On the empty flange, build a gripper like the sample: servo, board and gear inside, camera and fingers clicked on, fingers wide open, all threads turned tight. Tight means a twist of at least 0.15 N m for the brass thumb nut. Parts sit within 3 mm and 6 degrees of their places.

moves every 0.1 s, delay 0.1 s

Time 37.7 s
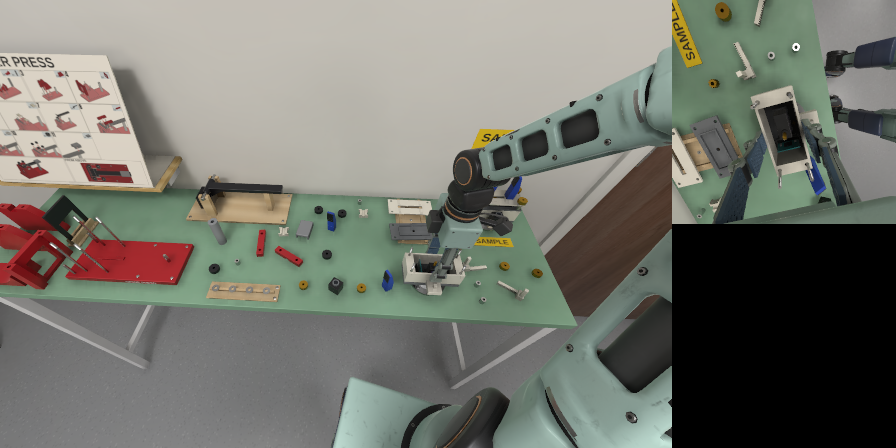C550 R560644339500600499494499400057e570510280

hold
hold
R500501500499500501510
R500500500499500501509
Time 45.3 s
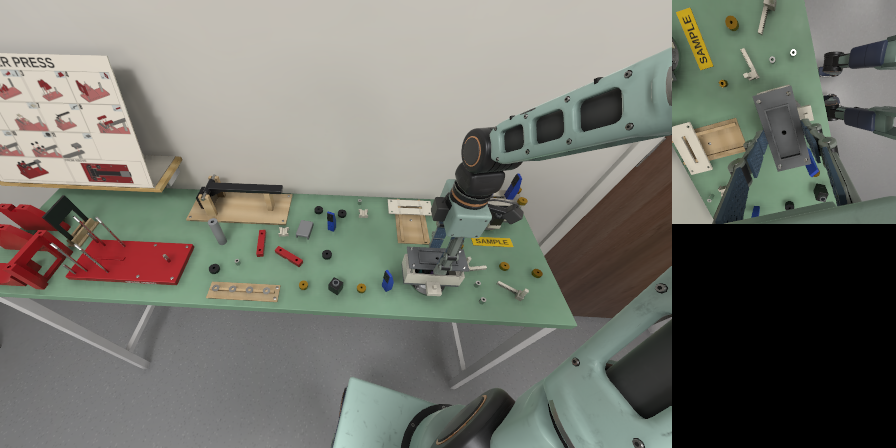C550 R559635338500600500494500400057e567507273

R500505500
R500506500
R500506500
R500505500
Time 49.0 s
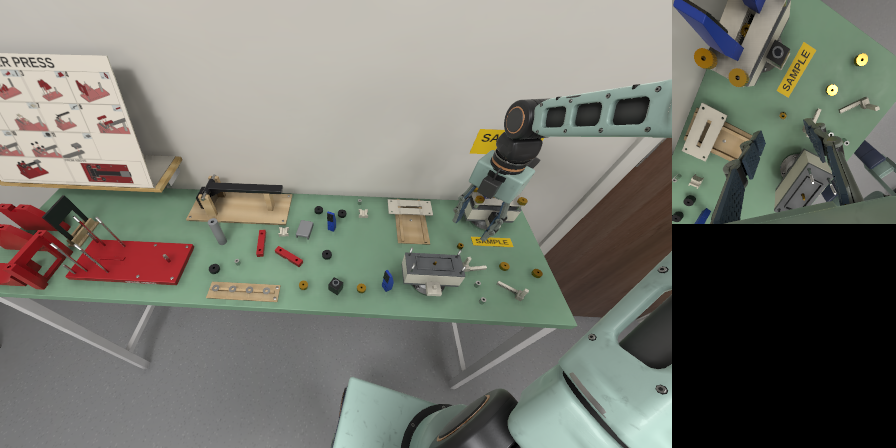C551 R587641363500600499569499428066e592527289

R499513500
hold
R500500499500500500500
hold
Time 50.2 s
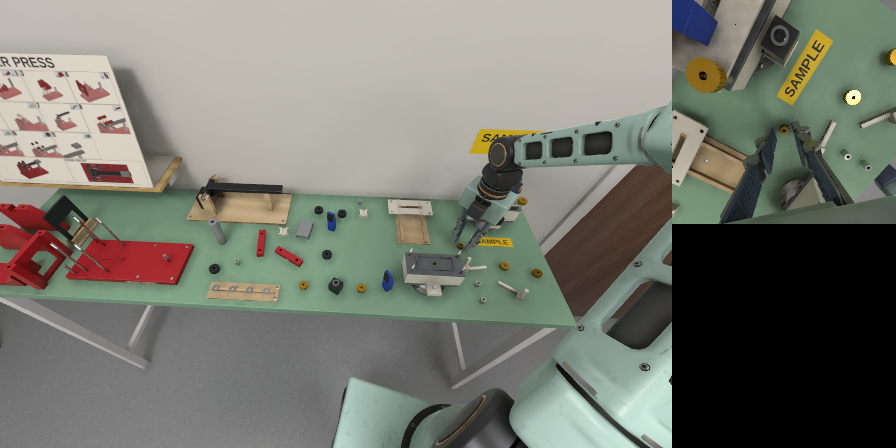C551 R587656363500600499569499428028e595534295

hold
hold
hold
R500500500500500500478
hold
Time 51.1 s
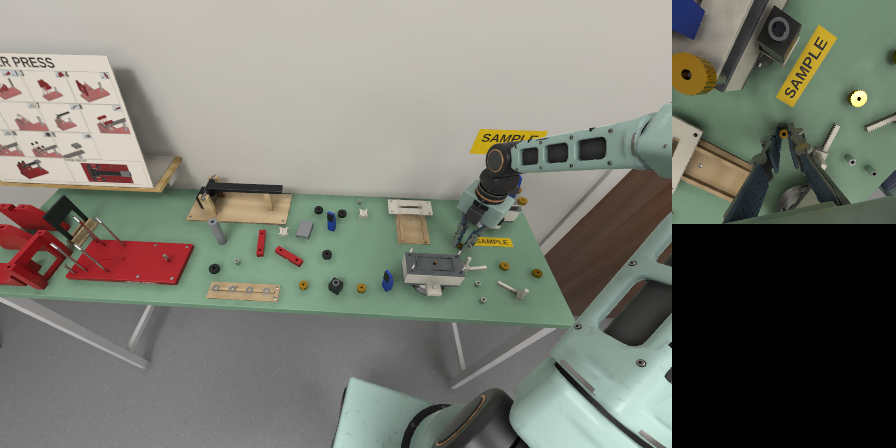C550 R587658363501600499569499428012e595534295

hold
hold
R500495500
R500486500
R500474499
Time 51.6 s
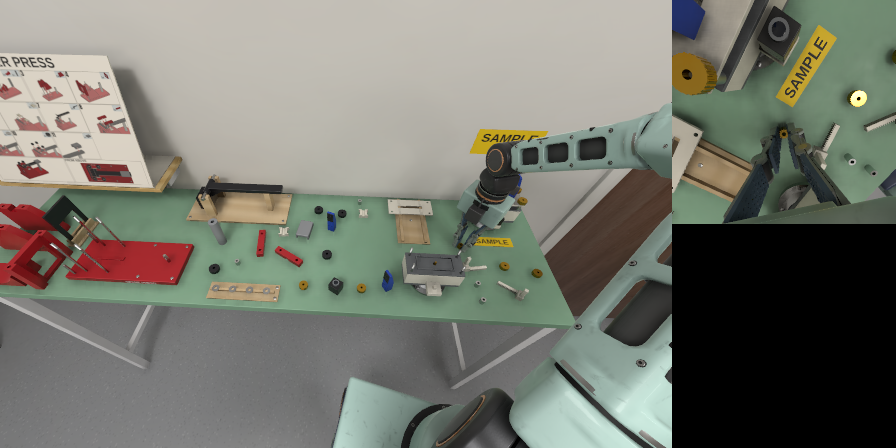C551 R587656363501600499569499428012e594533294

R500462500e496485484
R499456499500499500500
R497453497499497500500
R490457491499492500500
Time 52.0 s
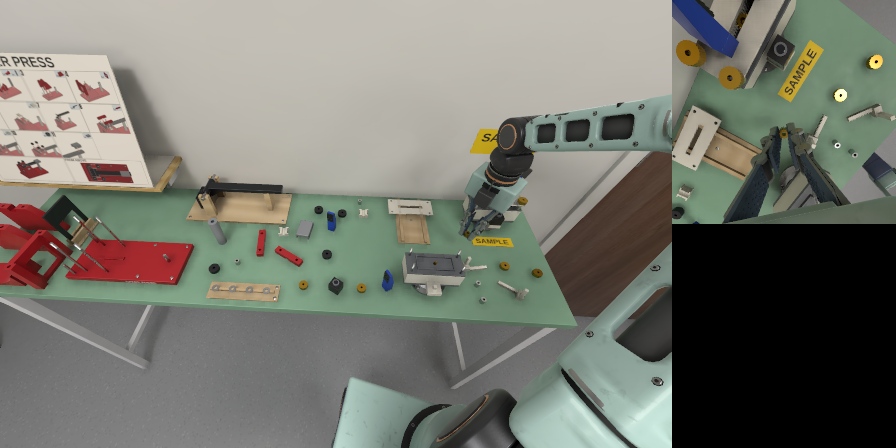C550 R587639363501600500570499428012e591524286

R481467483499486500500
R473480476500480501500
R467490471499475501500
R465497468499472501500
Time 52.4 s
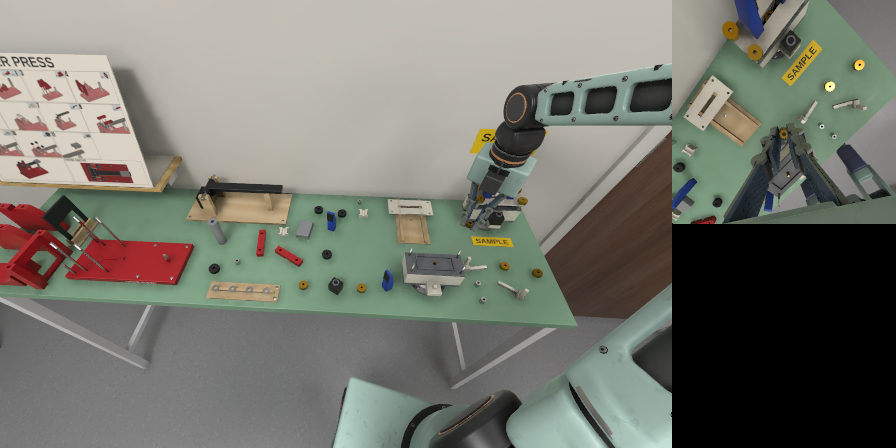C550 R578627355501600500585499447012e585516276

R464500468499471500500
R467505471499475501500
R473512476499480501500
R483517485500486501500
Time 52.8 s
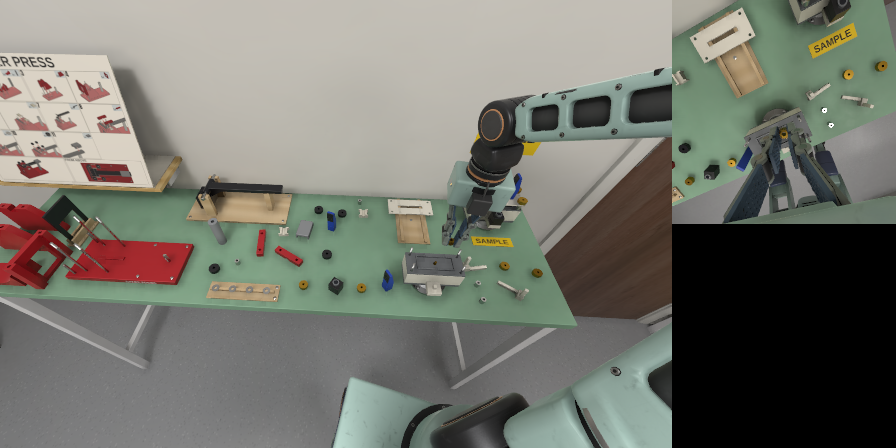C550 R563628342501600499599499484012e581511270

R491519492500493501500
R497515497
R499508499500499500500
hold
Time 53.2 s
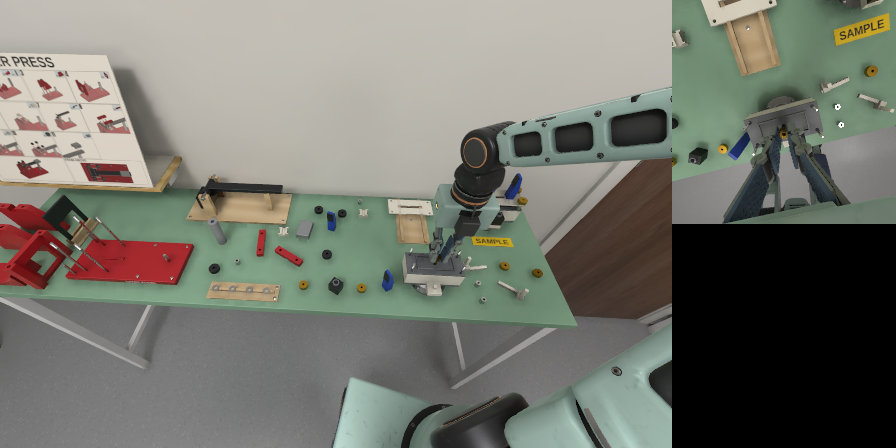C551 R559635338500600499600500494012e583513272

R500500500500500500500
hold
R500501501
R500503501
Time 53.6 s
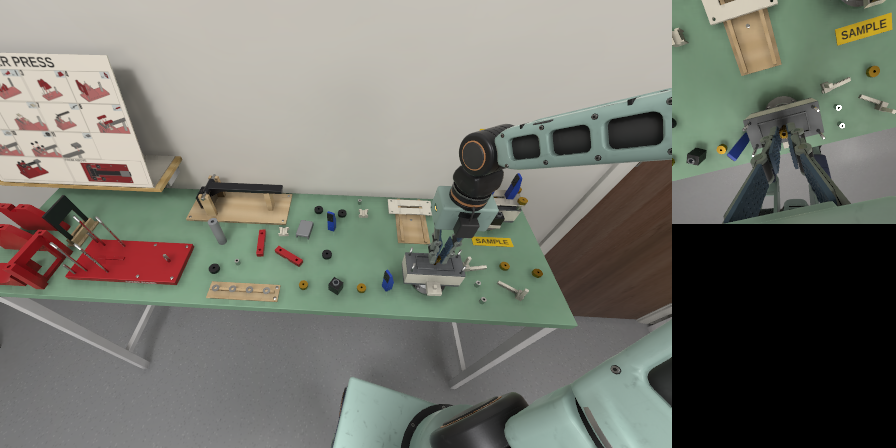C550 R559635338501600499600499494012e583513272

R500505501
R500506500
R500505500
R500505500
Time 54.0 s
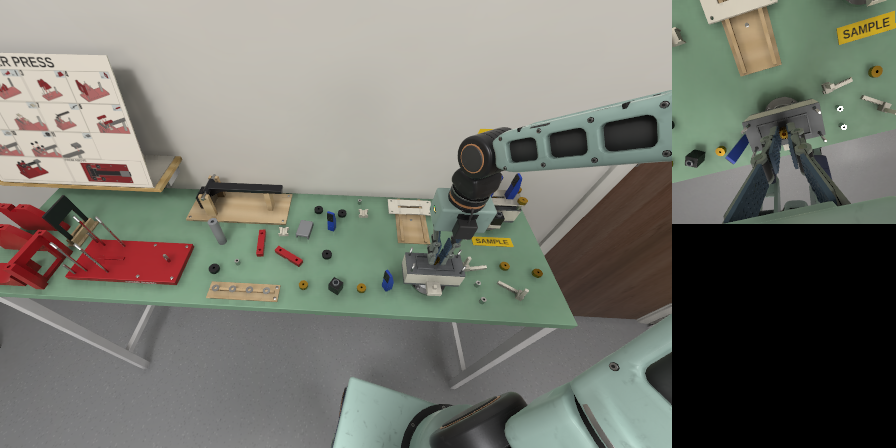C550 R559637338500600499600499494012e584514274

R500506500
R500506500
R500504500
R500500500
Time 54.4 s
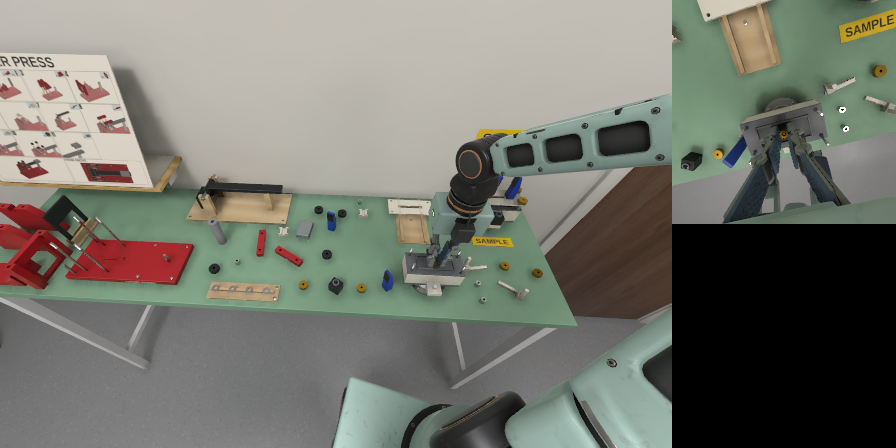C550 R560639339501600499600499494012e584515275

hold
hold
hold
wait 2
R500500500500500500510
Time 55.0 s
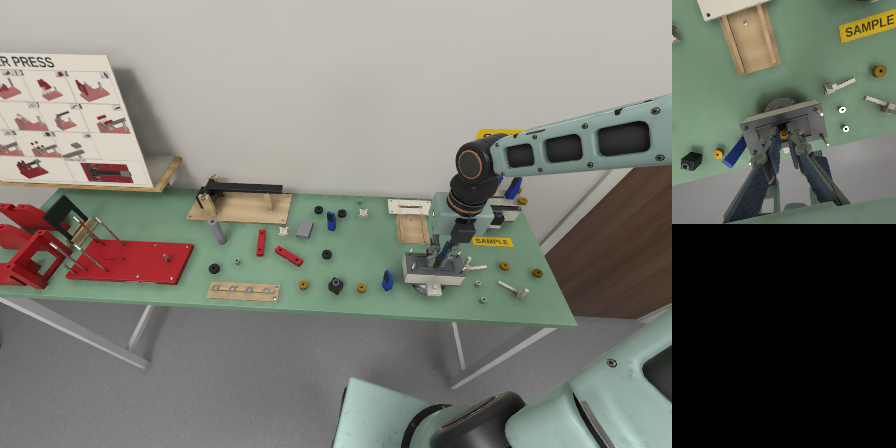C550 R560639339501600499600499494012e584514275

hold
hold
hold
hold
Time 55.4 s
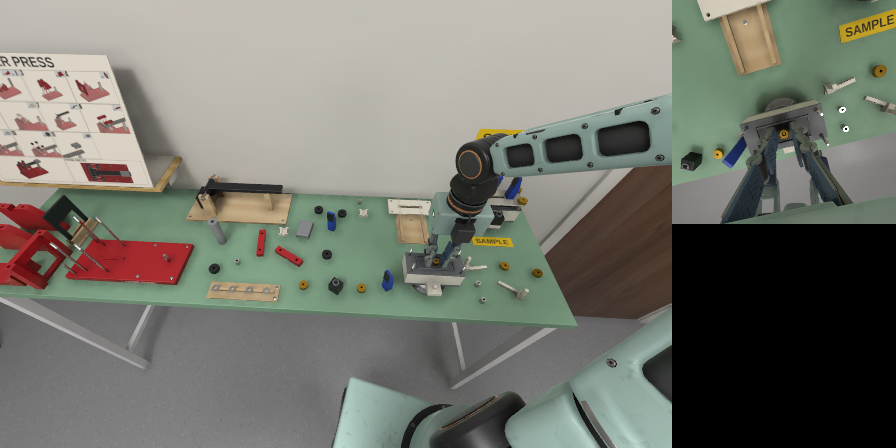C550 R560639339501600499600499494022e584515275

hold
R500491500500501500500
R502481501500503500500
R507474502500511500500
R513473505500520500500
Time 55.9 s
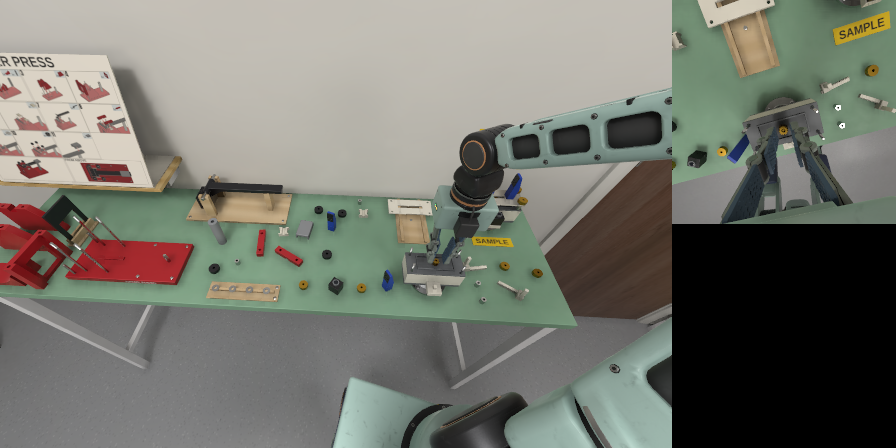C550 R561632339501600500599499487022e581512271

R521482507500531500500
R527492510500541500500
R531498511499547500500
R532500511499547500500
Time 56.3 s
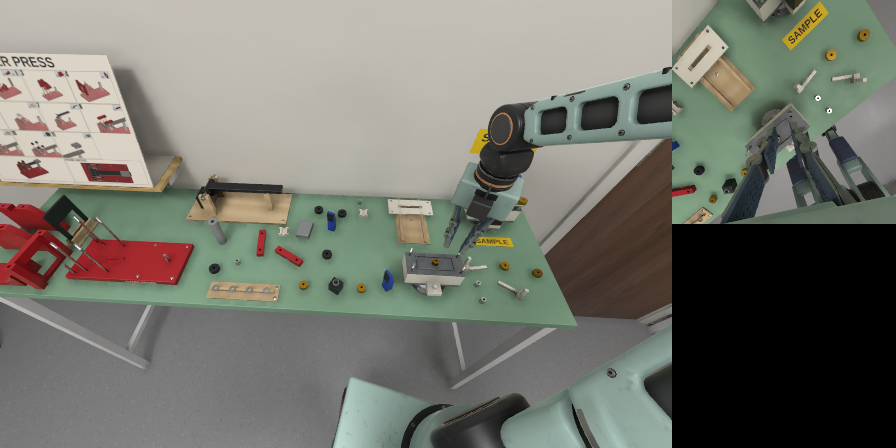C550 R572627343500600499576499435022e578510270

R531504511500546499500
R528509510500542499500
R523519508500534499500
R516529506501524499500
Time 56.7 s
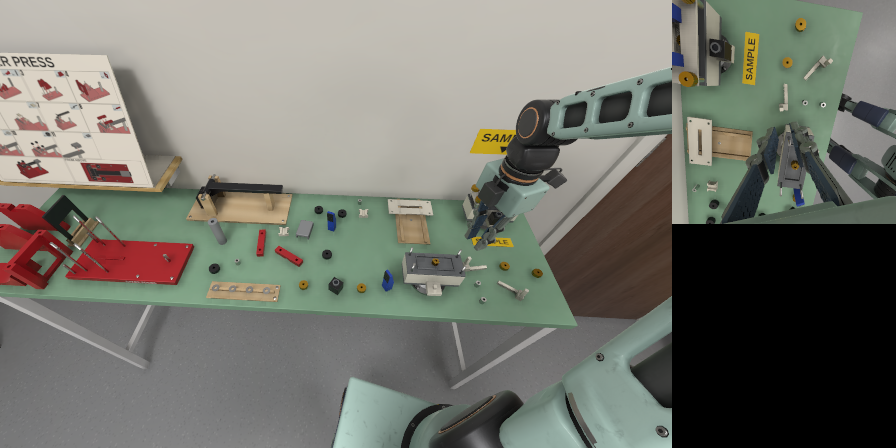C550 R583630347500600499529499404022e579511274

R508529503501513499500
R502522501
R500512500
R500504500500500500500
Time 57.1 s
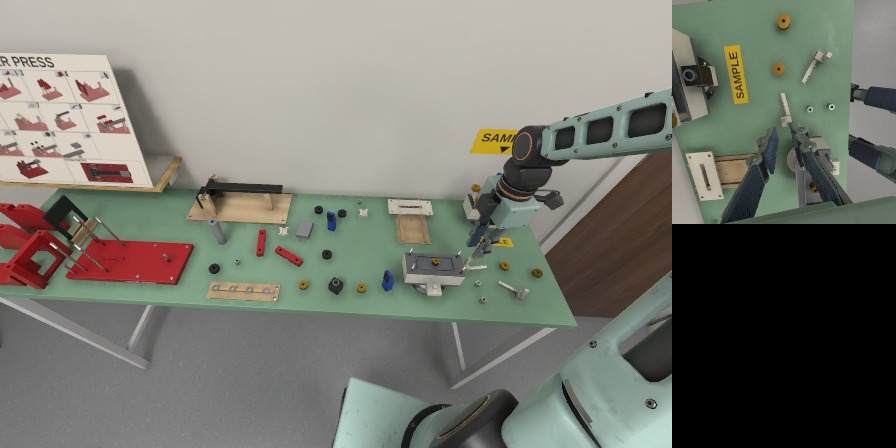C550 R586641348500600499512499401022e583516280

hold
hold
R500508500
R500517500
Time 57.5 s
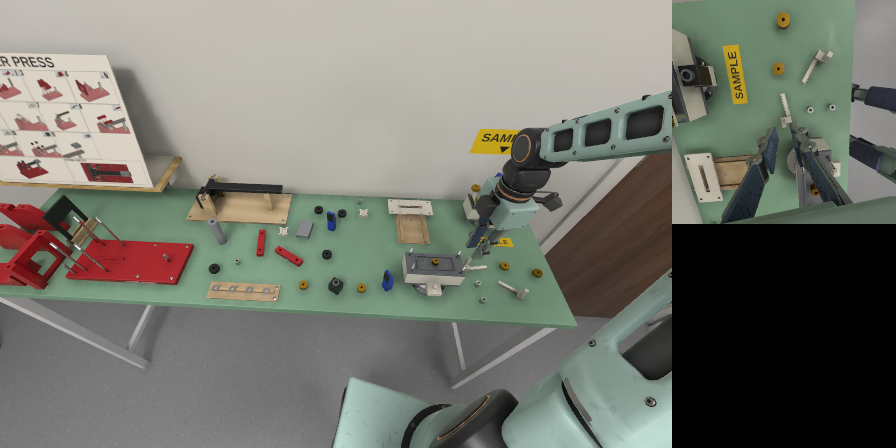C550 R586642348500600499512499401023e584517281

R500522500
R500521500
R500520500
R500517499
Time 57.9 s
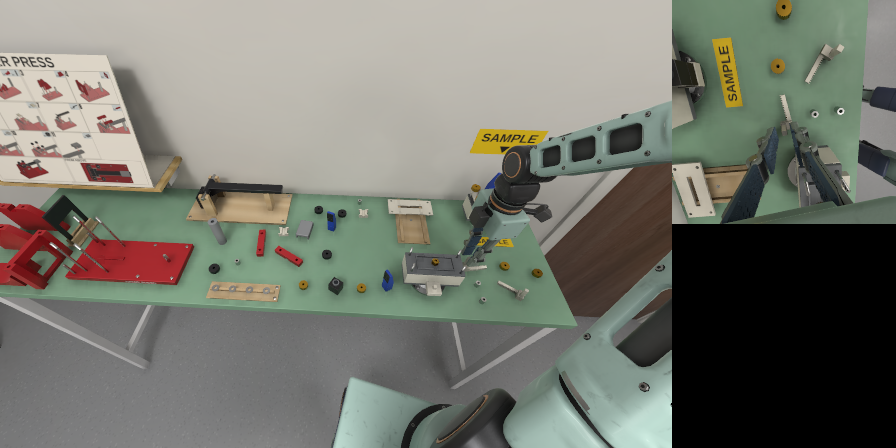C550 R586651348500600499512499401022e586521286

R499510500
hold
hold
hold
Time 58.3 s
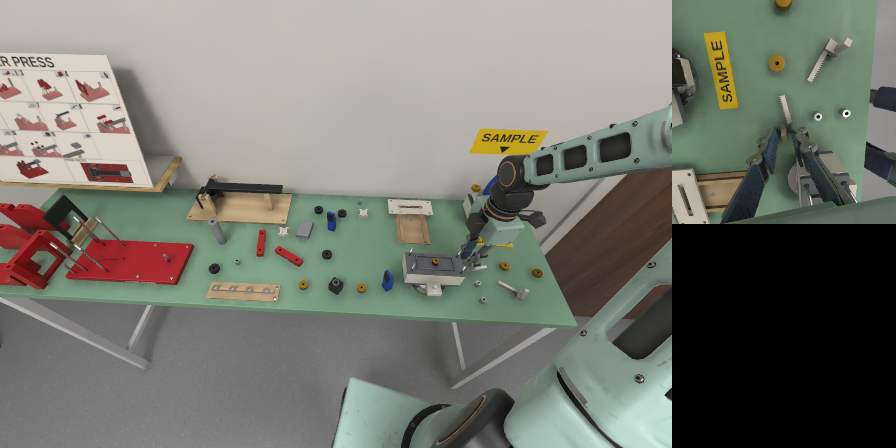C550 R586654348500600499512499401022e587522287

R501500500500501500477
hold
hold
hold
hold
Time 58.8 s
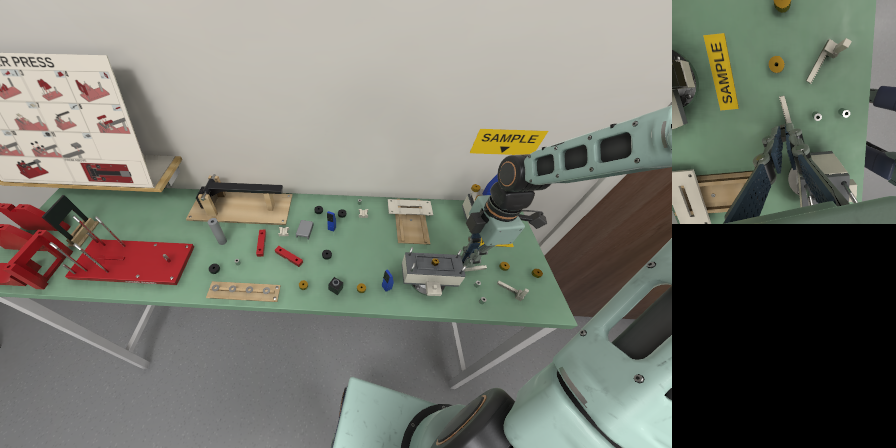C550 R586654348500600499511499401007e587522287

hold
hold
hold
R500495500
R500486500
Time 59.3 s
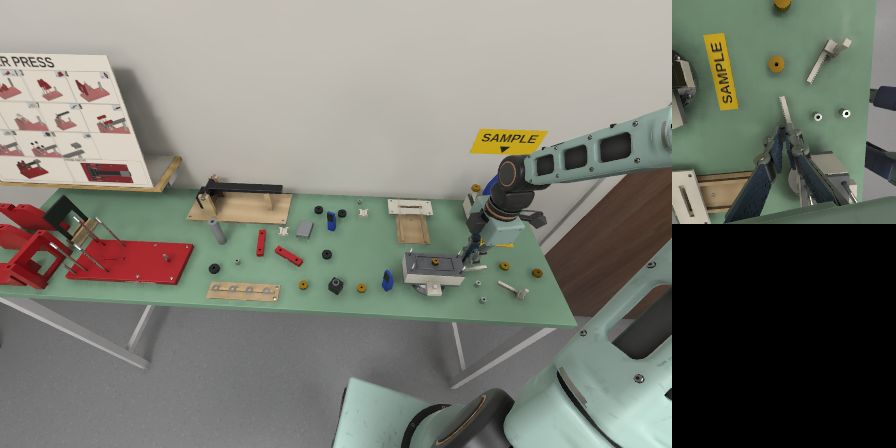C551 R586653348500600499511499401007e586522286

R500474499
R500462500
R500455500e489483478
R499452500e487484478
